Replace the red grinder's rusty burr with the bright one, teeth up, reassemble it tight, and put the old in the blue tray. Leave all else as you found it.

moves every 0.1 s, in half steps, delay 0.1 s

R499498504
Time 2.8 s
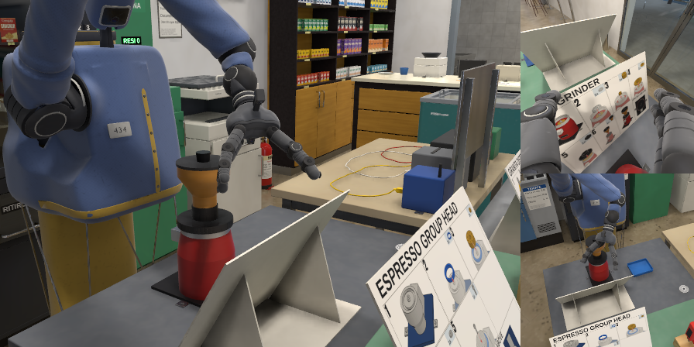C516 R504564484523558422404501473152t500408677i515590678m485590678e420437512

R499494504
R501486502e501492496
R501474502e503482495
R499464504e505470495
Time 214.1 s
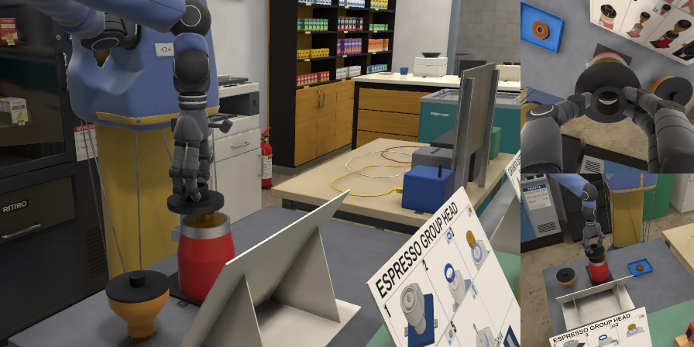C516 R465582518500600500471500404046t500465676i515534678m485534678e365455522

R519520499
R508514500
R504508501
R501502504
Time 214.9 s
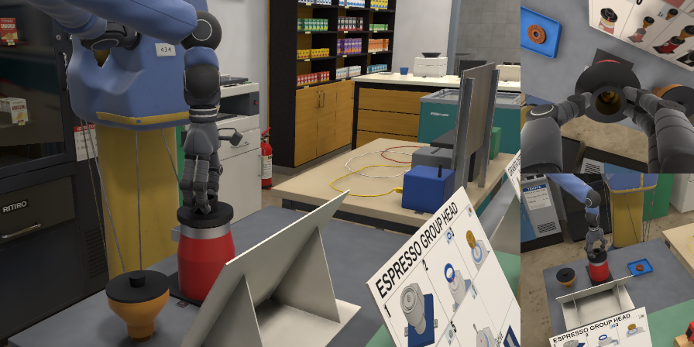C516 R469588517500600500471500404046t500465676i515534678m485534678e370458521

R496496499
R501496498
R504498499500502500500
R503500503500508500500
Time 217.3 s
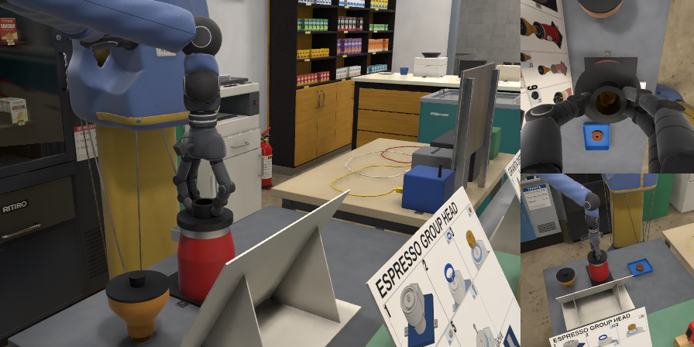C516 R469591516500600500427500569046t500465676i515534678m485534677e367470518

R499498502500596500500e492516498
R499498504498598499500
R499498504498598501500
R499498504500596500500e499520498
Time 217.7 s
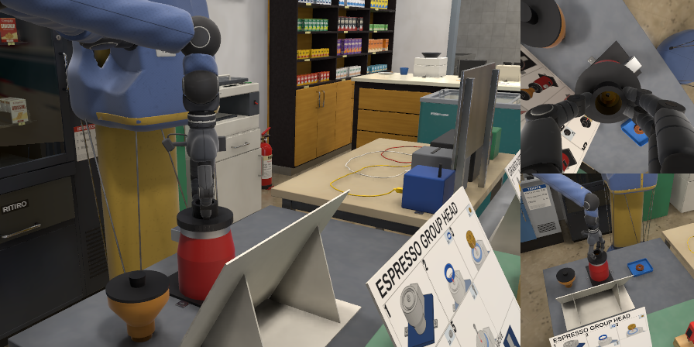C516 R469591516500600500502500600046t500465676i515534678m485534677e366474518

R499498504500596500500
R499498504500596500500e494516498
R499498504500596500500
R499498504499594502500
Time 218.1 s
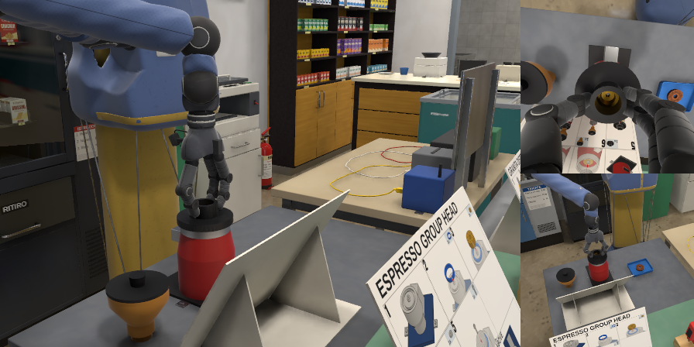C516 R469591516500600500568500573046t500465676i515534678m485534677e365477518

R499498504499594502500e501512498
R501498504500592500500
R501498504500592500500
R501496504499594502500e501512498
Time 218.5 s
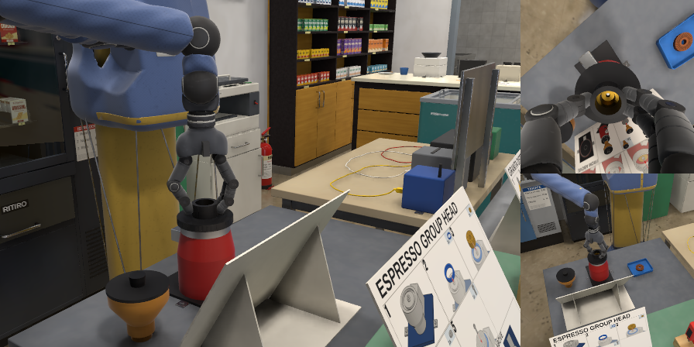C516 R469591516501600500599499511046t500465676i515534678m485534677e364480517

R501498504499592502500
R501498504500564500500
R499496502500528500500
hold
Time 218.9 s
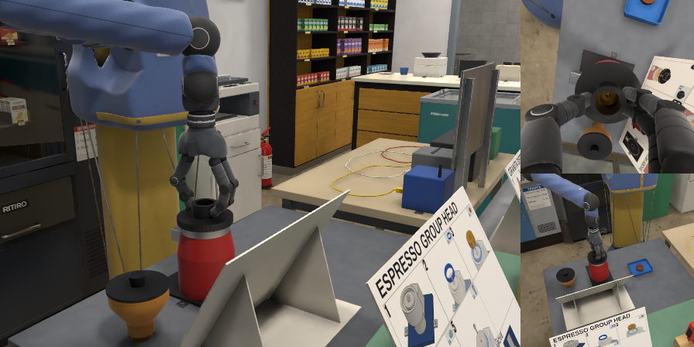C516 R469591516501600500590499457046t500465676i515534678m485534677e364481517

hold
R501496502t500530490i500475493m500476493e504490501
R501494502500498500500t500507498i500494499m500494499e506482502
Rt500499500i500501500m500501500
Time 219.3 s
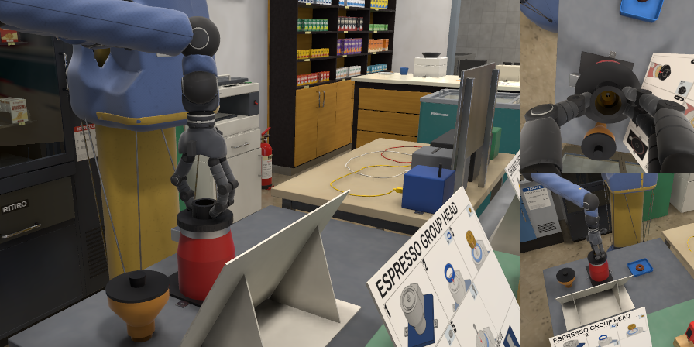C516 R469591516500600500590499457047t500464676i515534678m485534678e364479517

Rt500498500i500502500m500502500
Rt500498500i500503500m500503500
R501496502499494502500t500496500i500506500m500505500
R501496502500462500500t500493500i500508500m500507500
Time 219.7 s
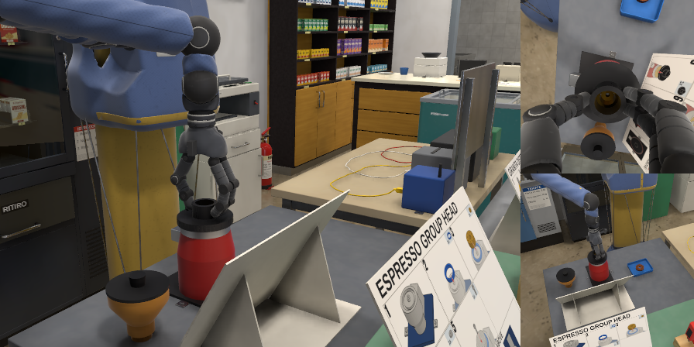C516 R469590516500600500591500457053t500461676i515537678m485537678e365478517

R499498502500426500500i500506500e502494501
R498498501500410500500t500497500
R501496502500406500500
R499498504500406500500e504490501
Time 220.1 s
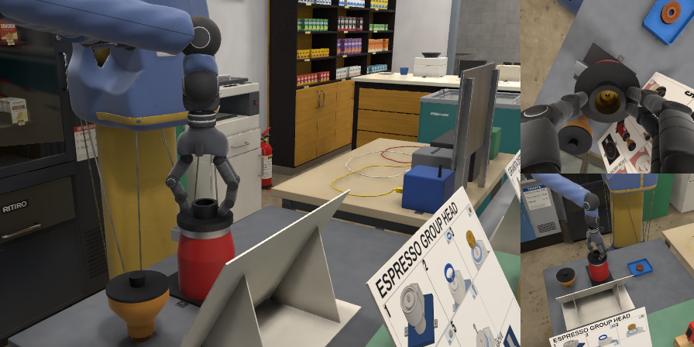C516 R469590516500600500599500511065t500455676i515543678m485543678e365477517

R499496504500406500500
R501494502500404500500
R501496502500404500500e504488501
R501498502500404500500
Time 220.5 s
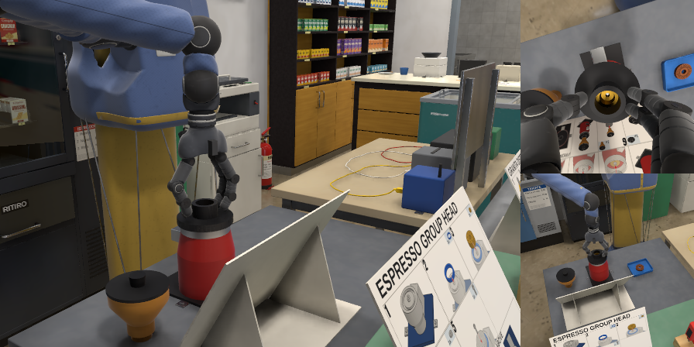C516 R469590516500600500574500568066t500455676i515543678m485543678e366475518

R499498504500402500500e506488502
R499496504500404500500
R501496502499404498500e501488502
R501498502501404498500
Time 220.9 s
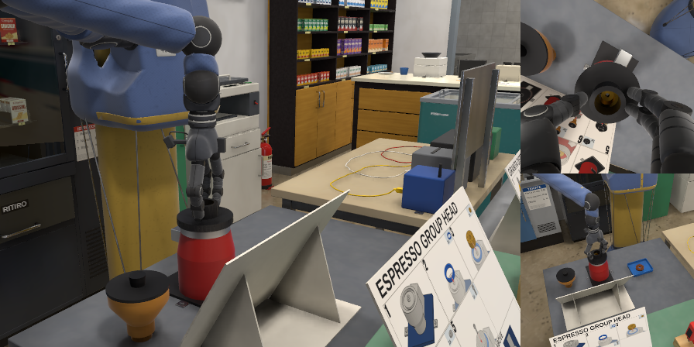C516 R469590516500600500500500600066t500455676i515543678m485543678e367470518

R499496502500404500500
R499496502500402500500e506486502
R501496504500402500500
R501496504500404500500
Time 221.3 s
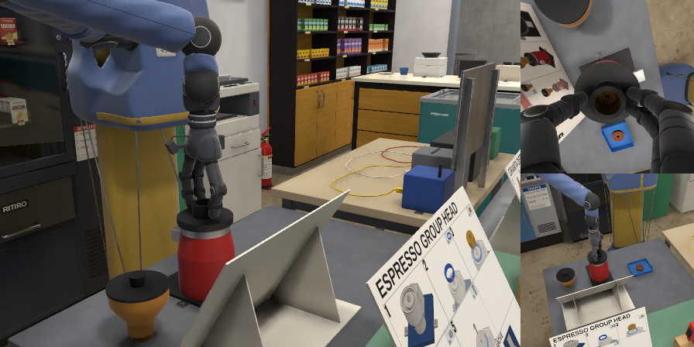C516 R469591516500600500440500580066t500455676i515543678m485543678e368468519

R499496504500404500500e503486503
R499496502501402498500
R501496502501404498500e503486503
R499496502498404499500
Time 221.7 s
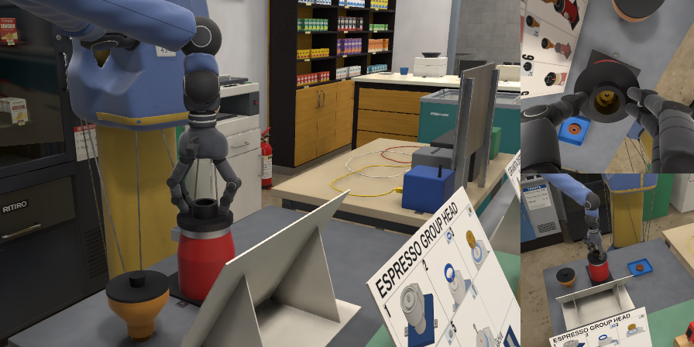C516 R469590516500600500400500509066t500455676i515543678m485543678e369463520

R501496504498404499500
R499498504500404500500e505482503
R499496502500404500500
R499496504500402500500
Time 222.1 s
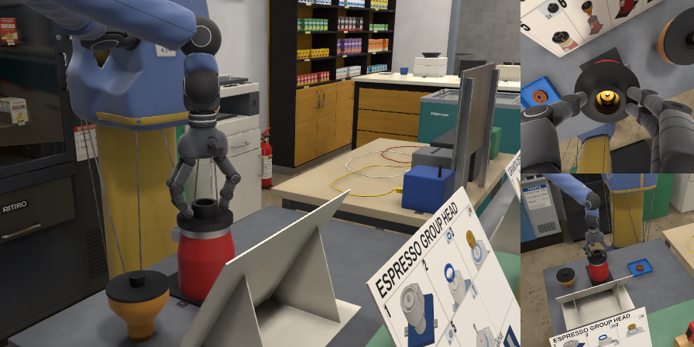C516 R469591516500600500420500440066t500455676i515543678m485543678e371459521

R499496504500402500500e507484504
R501496504500422500500
R501496504500460500500
R499498502
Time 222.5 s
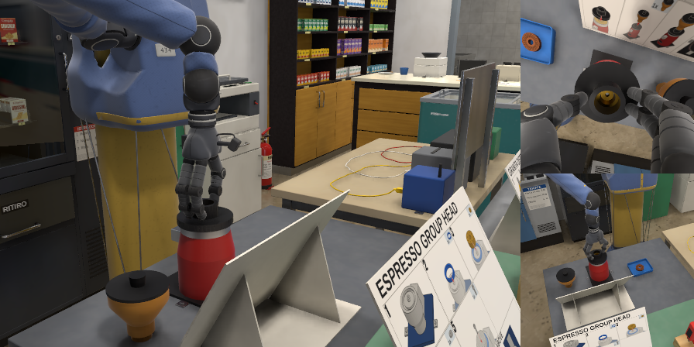C516 R469590516500600500470500405066t500455676i515543678m485543678e372456521

hold
hold
Rt500505501i500495500m500495501
R501496504500500500500e493520494
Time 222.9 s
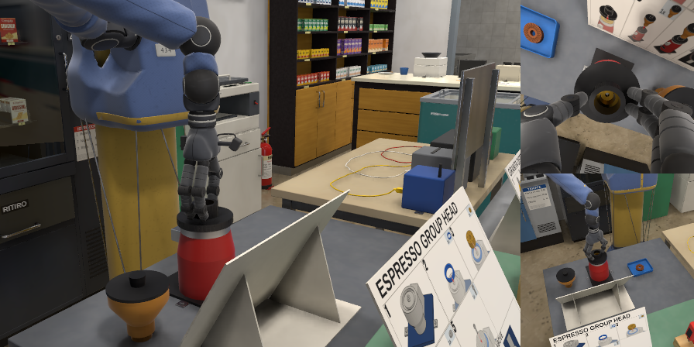C516 R469591516500600500472500404066t500455676i515543678m485543678e372456521

Rt500505500i500495500m500495500e489528493
Rt500505500i500495500m500494500
R499496502t500505500i500495500m500494500e495514497
Rt500501500i500495500m500495500e497510497
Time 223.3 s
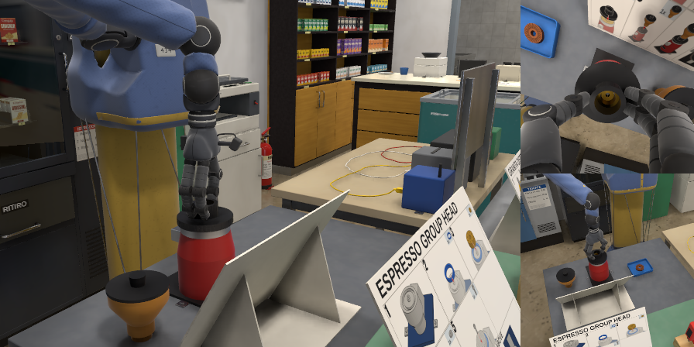C516 R469591516500600500472500404054t500461677i515538678m485537678e371459521

Rt500500499i500495500m500499500
Rt500510497i500494498m500493498
Rt500529491i500481494m500480494
R501498504500508500500t500543482i500469489m500468488
R501496502500542500500t500546480i500466488m500465487
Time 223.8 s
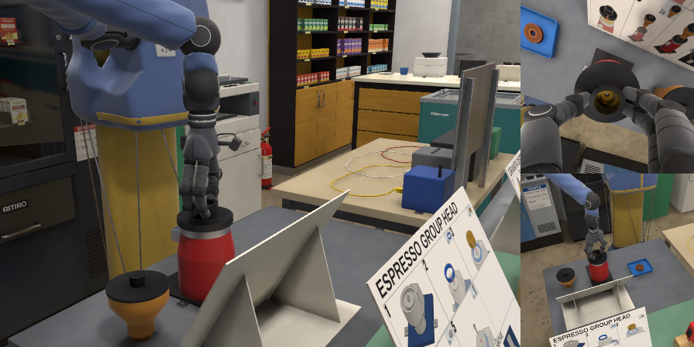C516 R469591516500600500471500404048t500463676i515534678m485533678e371460520

R499496502500578500500t500545480i500465487
R499496502500594500500m500465487
R499496502500596500500e495518497
R499496502500596500500
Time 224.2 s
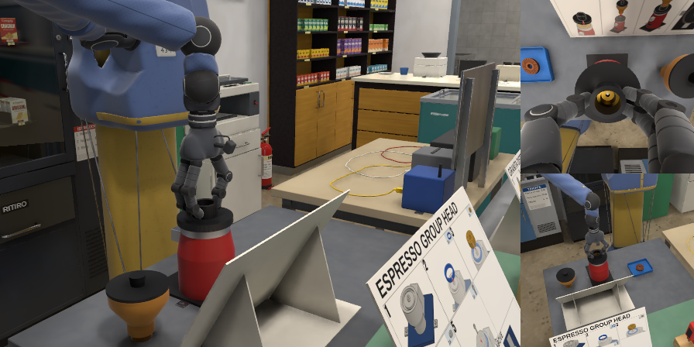C516 R469591516500600500424500435047t500464676i515534678m485533678e369464520

R499496502500598500500
R499496502500598500500e493518496
R499496502500594500500e504504499
R499496502499588502500
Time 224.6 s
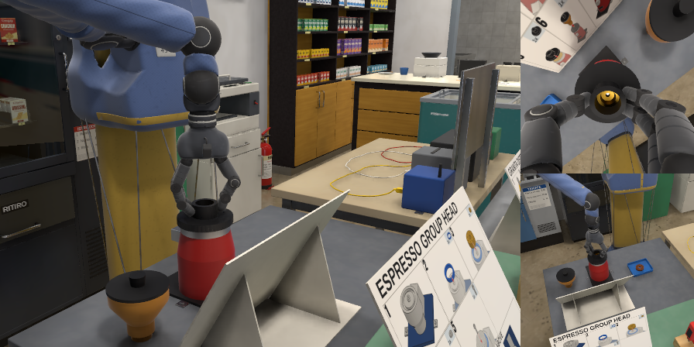C516 R469591516500600500400500503047t500464676i515534678m485533678e368466519

R499496502500588500500e501512498
R499496502500592500500
R499496504500594500500
R499496504499596502500e497516497
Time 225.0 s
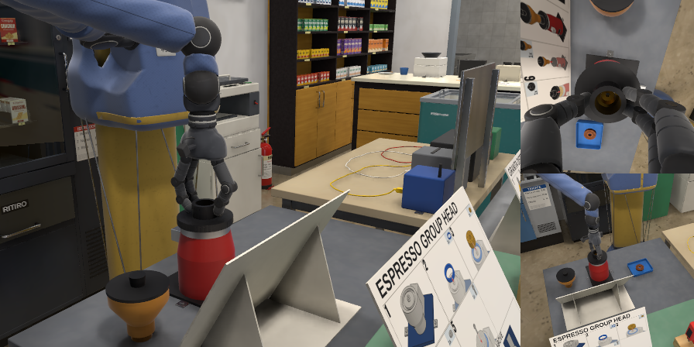C516 R469591516500600500419500559047t500464676i515534678m485533678e368468519

R499494504499598502500
R499494504500598500500
R499496504500596500500e492516498
R499496504499596502500
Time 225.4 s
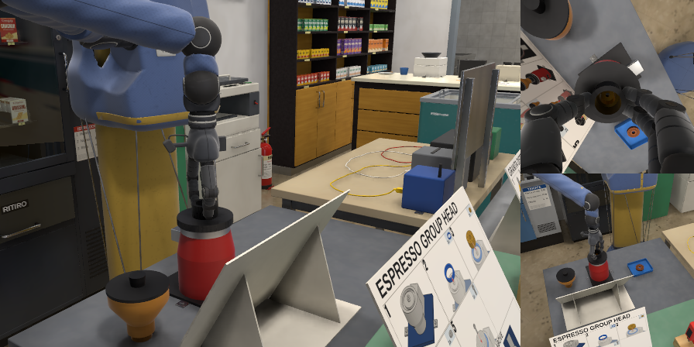C516 R469591516500600500480500598047t500464676i515534678m485533678e366472518

R501494504499596502500
R501494504500596500500e499518498
R499496504500598500500
R501494504500598500500e496510499
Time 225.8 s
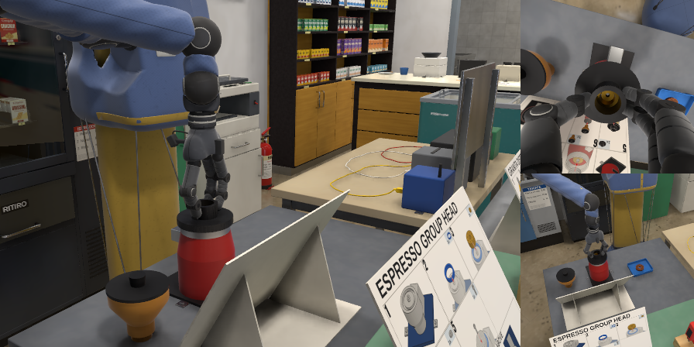C516 R469591516500600500558500581047t500464676i515534678m485533678e366476518

R501494504500596500500
R501494504500594500500
R501494504500594500500e501518498
R501494502499594502500
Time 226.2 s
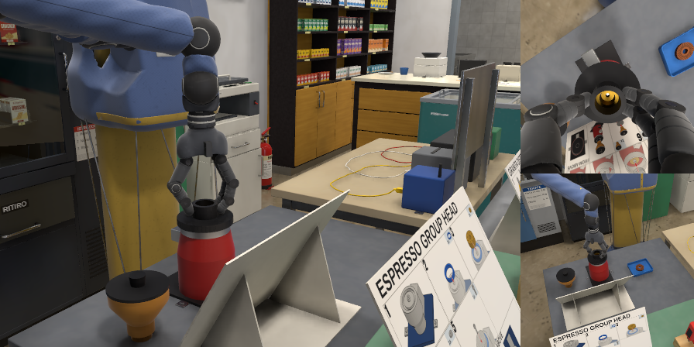C516 R469591516500600500598500522047t500464676i515534678m485533678e365478517

R501494502500594500500e498512499
R501494502500584500500
R501494502500550500500
hold
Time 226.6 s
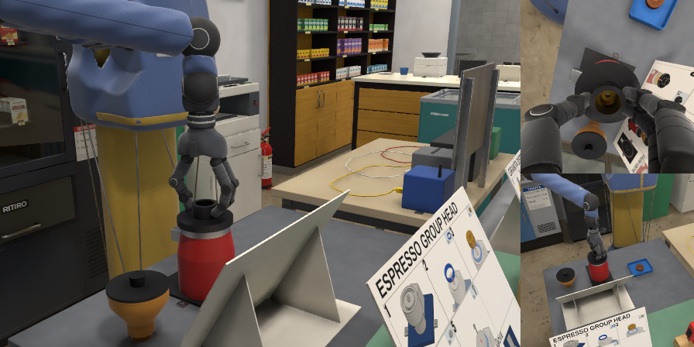C516 R469591516500600500591500459047t500464676i515534678m485533678e364480517

hold
Rt500542482i500467488m500466488
R501494502t500521494i500483496m500483496e502490501
Rt500499500i500500501m500500501e504486501
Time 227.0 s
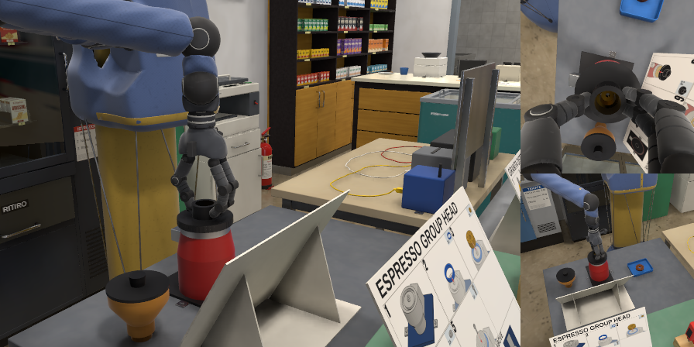C516 R469591516500600500590500456047t500464676i515534678m485533678e364479517

Rt500499500i500501500m500501500
Rt500498500i500503500m500503500
Rt500498499i500504499m500504499
R499496502500494500500t500494500i500508500m500509500
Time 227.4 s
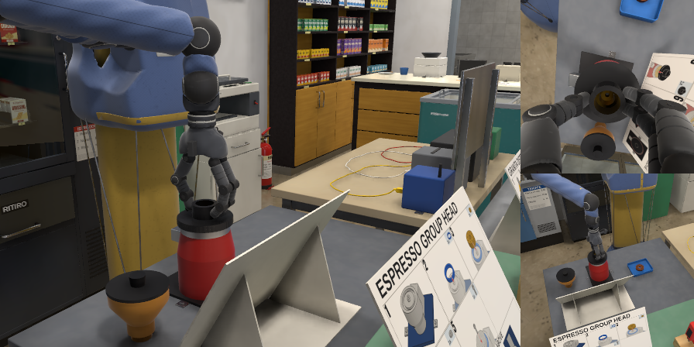C516 R469591516500600500590500457053t500460676i515536678m485536678e365478517

R499496502500460500500t500493500m500507500
R499498504500426500500t500496501e504490501
R499498504500410500500
R499496502498406499500t500501500
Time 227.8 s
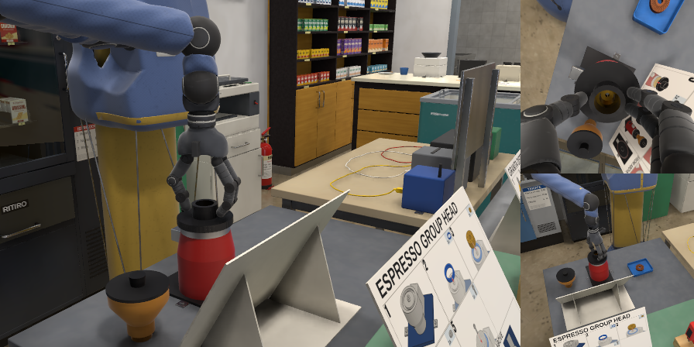C516 R469591516500600500600500493066t500454676i515543678m485543678e365476518

R501496502498406499500t500501500e504490501
R499496502500406500500
R499496502500404500500
R499498504500404500500e506488502
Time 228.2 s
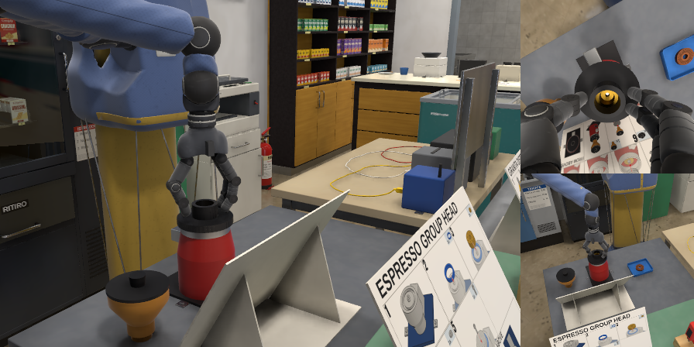C516 R469591516500600500585500553066t500455676i515543678m485543678e366474518

R501498504500404500500
R501496502500404500500
R499496502500404500500e506488502
R499496502498402499500
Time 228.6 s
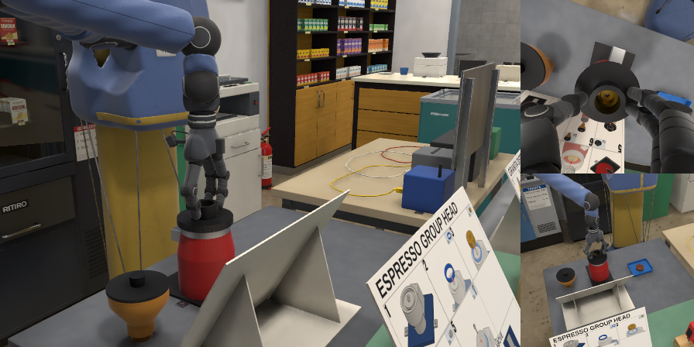C516 R469591516500600500519500598066t500455676i515543678m485543678e367470518

R501496502498402499500e506486502
R501498504500404500500
R501496502500404500500e508488502
R499496504500404500500
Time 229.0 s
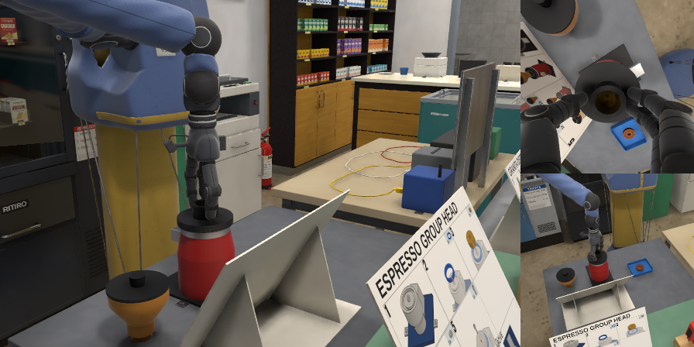C516 R469591516500600500448500585066t500455676i515543678m485543678e368467519

R501494504500404500500e503484503
R499498504500402500500
R501496502500402500500e508486502
R499496502501404498500
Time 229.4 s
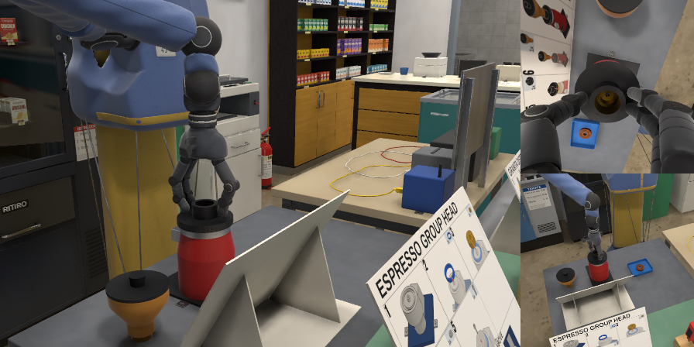C516 R469591516499600500404500527066t500455676i515543678m485543678e370463520

R499496502501404498500e505484503
R497498503500404500500
R501496504500404500500
R501498504500404500500e509484505
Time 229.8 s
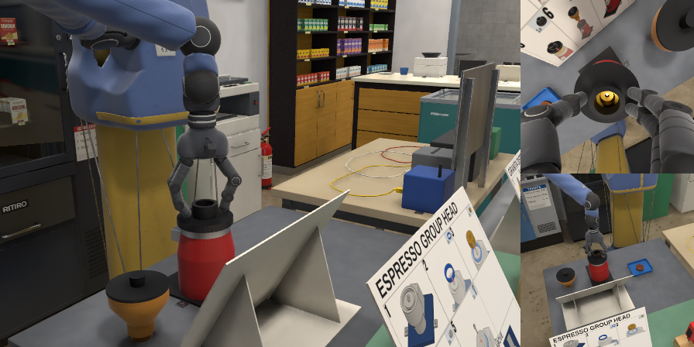C516 R469591516500600500407500464066t500455676i515543678m485543678e371460520

R501496502500402500500
R501494502500402500500
R497496503500422500500
R499496504501462498500e504496501
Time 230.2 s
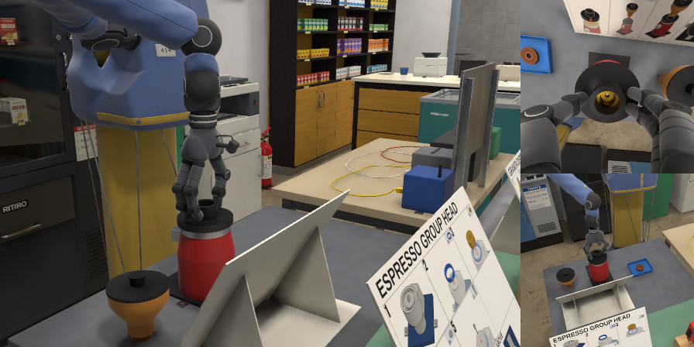C516 R469591516499600500455500411066t500455676i515543678m485543678e373456521

R499496502500490500500
hold
R501498504
hold
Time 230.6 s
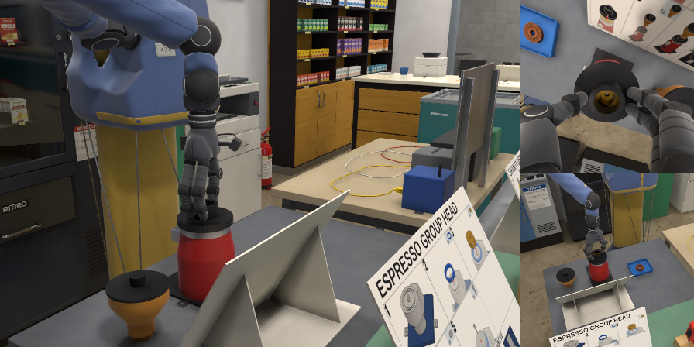C516 R469591516500600500472500404066t500455676i515543678m485543678e373454522

Rt500503500i500497500m500497500
Rt500505500i500495500m500495500
Rt500505500i500495500e491522494
Rt500505500i500495500m500495500
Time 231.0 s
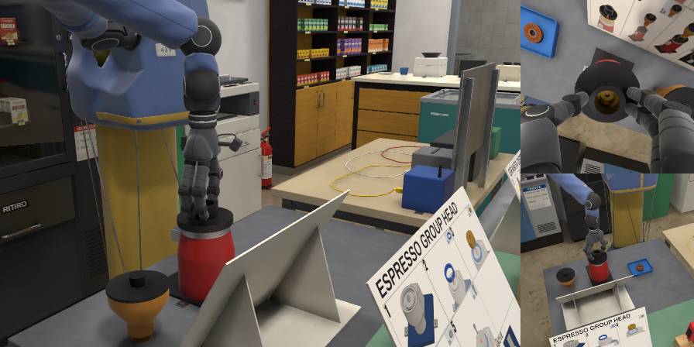C516 R469591516500600500471500404061t500457677i515541678m485541678e373454522

Rt500505500i500495500m500495500e491526494
R499496502t500505500i500495500m500495500
Rt500499500i500495500m500495500
Rt500506499i500496499m500496499
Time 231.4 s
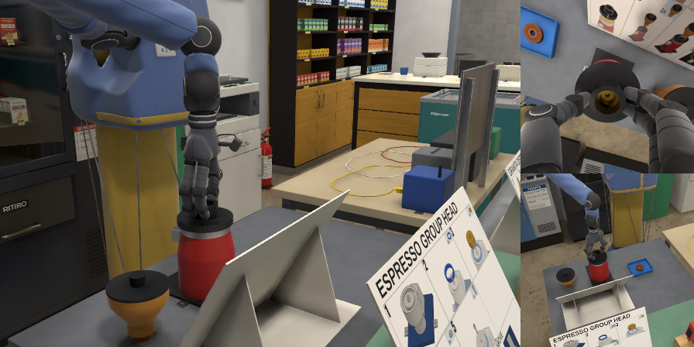C516 R469591516500600500471500404052t500462677i515536678m485536678e371458521

Rt500525492i500483495m500483495
Rt500541483i500471490m500471490
R501496502500504500500t500546479i500466488m500466488
R499496502500538500500i500465487m500465487
R499496502498576499500
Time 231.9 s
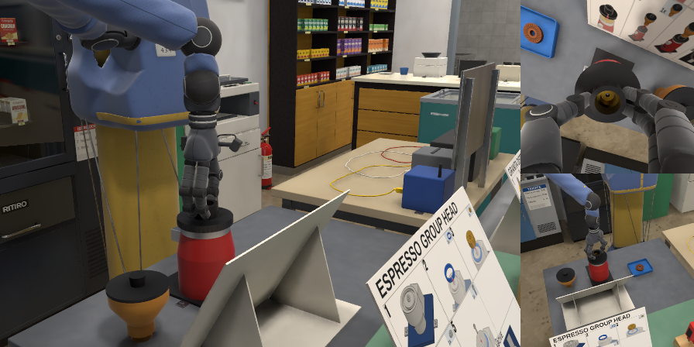C516 R469591516499600500467500406047t500464676i515534677m485534677e371459520

R500496500500594500500e489520495
R500496500500598500500
R499496502500598500500
R499496502500598500500e491522495
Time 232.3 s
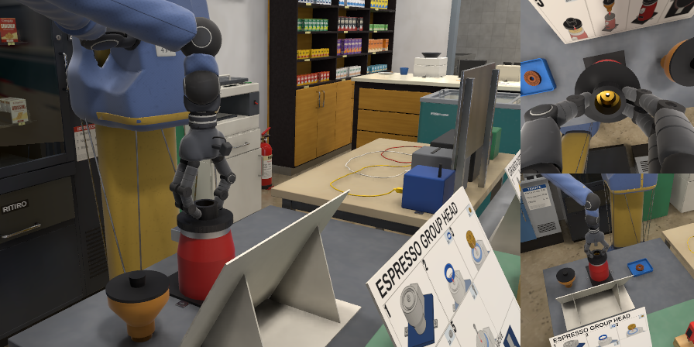C516 R469591516500600500414500449047t500464676i515533677m485534677e370464520

R499494502498598499500
R499494502498594499500
R499496502500590500500e497516497
R499496502500588500500e500498500
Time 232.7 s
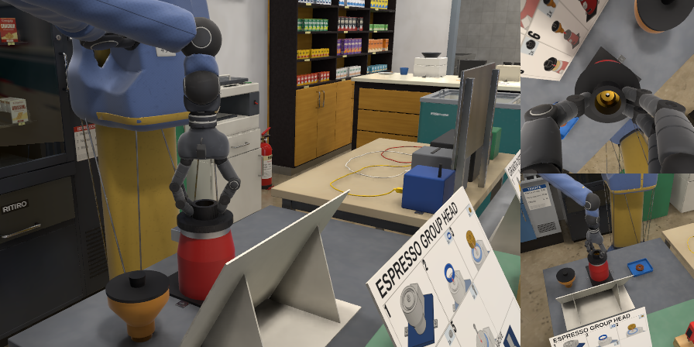C516 R469591516500600500402500518047t500464676i515533677m485534677e368467519

R499494502500590500500
R499494502500594500500
R499494502500596500500e499516498
R499494502499598502500
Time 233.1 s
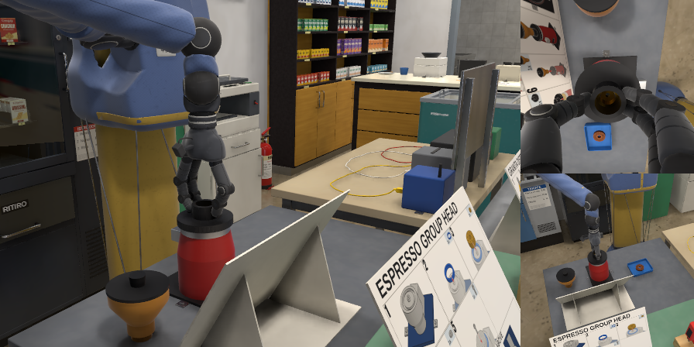C516 R469591516500600500437500577047t500464676i515534677m485534677e368469519

R499494504498598501500
R499494504498596499500e492516498
R499494504500596500500
R499494504500598500500
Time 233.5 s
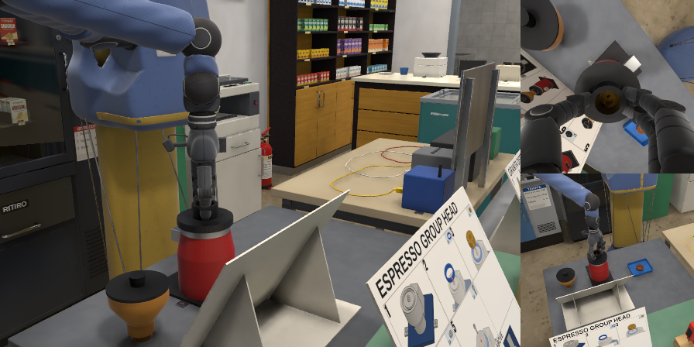C516 R469591516500600500505500600047t500464676i515533678m485534677e367472518

R499494504500598500500e501518498
R501494504500596500500
R501494504499596502500e499514498
R501494504499596502500
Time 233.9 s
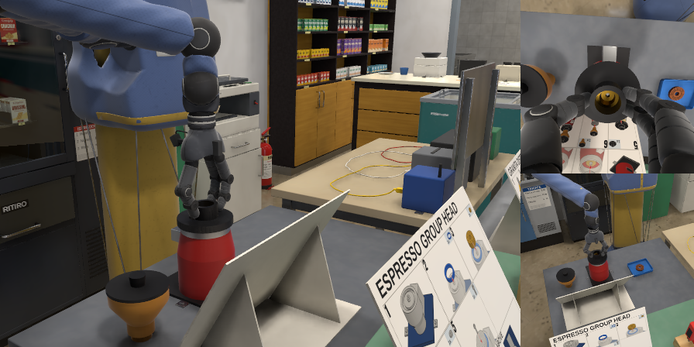C516 R469591516500600500571500570047t500464676i515533678m485534677e366475518

R501494502500596500500e496514499
R501494502500594500500
R501494502499592502500
R501494502499594502500e499512498
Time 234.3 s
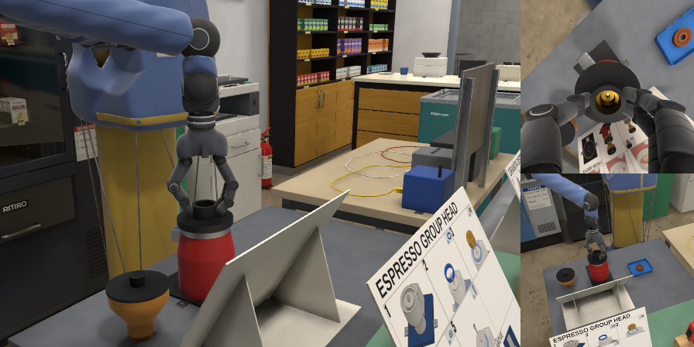C516 R469591516500600500600500506047t500464676i515533677m485533677e365478517

R501494502500588500500
R501494502500554500500
hold
hold
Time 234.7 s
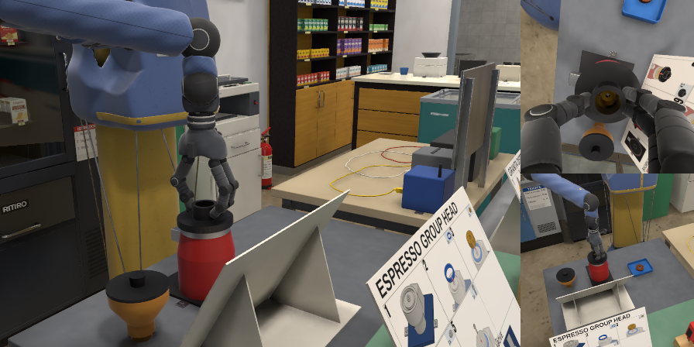C516 R469591516500600500590500456047t500464676i515533677m485533677e365480517

hold
Rt500524493i500482495m500482495e504488501
Rt500501500i500499500m500499500
Rt500499500i500501500m500501500
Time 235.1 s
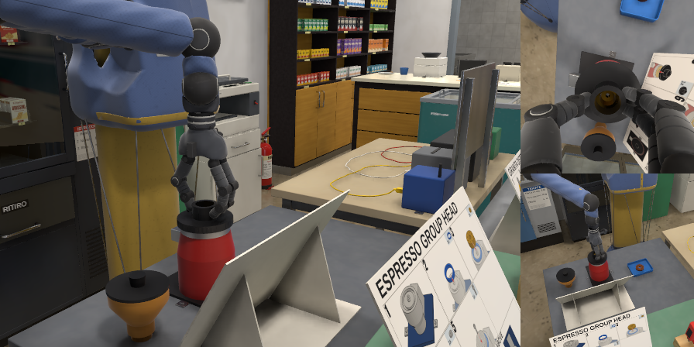C516 R469591516500600500590500457048t500464676i515534678m485534678e365478517

Rt500498500i500503500m500503500
Rt500498500i500504500m500504500
R499496502500494500500t500494500i500508500m500508500
R499496502500462500500t500493500e502492501
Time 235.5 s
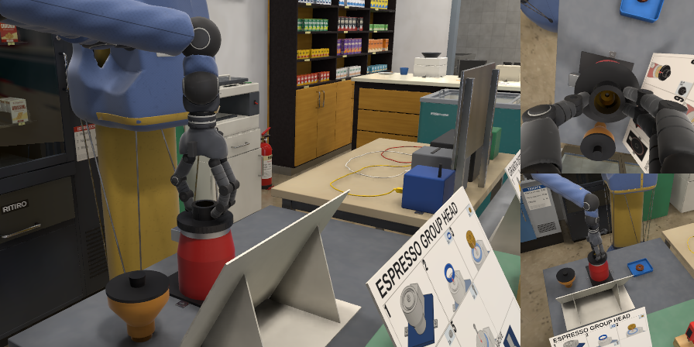C516 R469591516500600500590500457055t500460676i515537678m485537678e365478517

R499498504500426500500t500495500
R499498504498408499500t500499500e506488502
R499498502498404499500
R501496502500404500500
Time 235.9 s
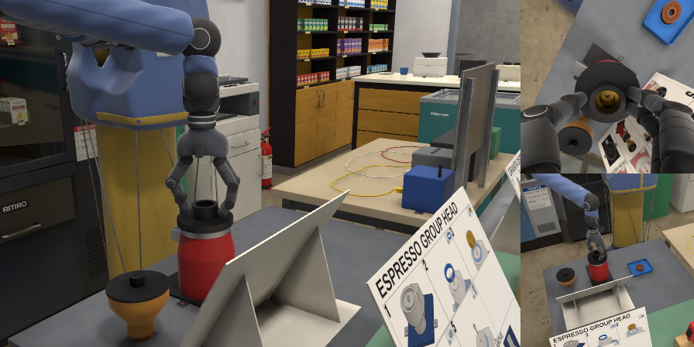C516 R469591516500600500599500511066t500454676i515543678m485543678e366475518

R501496504500404500500e504490501
R499496502500402500500
R499496502500402500500e506486502
R501496504500404500500
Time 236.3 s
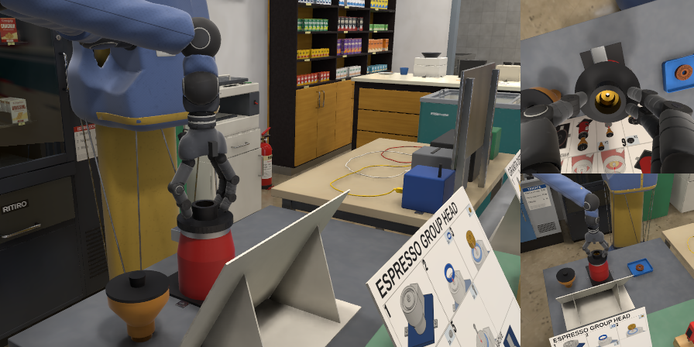C516 R469591516500600500572500569066t500455676i515543678m485543678e366473518

R501496504500404500500
R499496502500404500500e501486502
R499496502500404500500
R501496502500402500500
